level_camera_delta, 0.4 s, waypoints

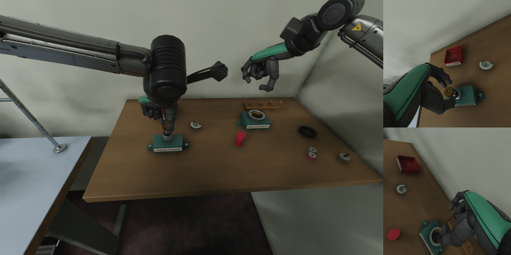R 200 214 420, -1 100 0, -53 0 85, 21, tips 17 22 107, 17 72 107, 7 44 74, -10 40 66, -21 39 60. L -60 275 308, 0 100 1, 43 0 -91, 31, tips 14 -24 124, 24 -70 125, 6 -70 125, -10 -40 66, -21 -40 59. Base. Camera 1230, 2 68 73, 100 -3 0

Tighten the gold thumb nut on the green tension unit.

R500500500500500500501t500500500m500500500r500500500l500500500 L500499500500435501499t500500500i500500499m500500500r500500500l500501501 B500500500
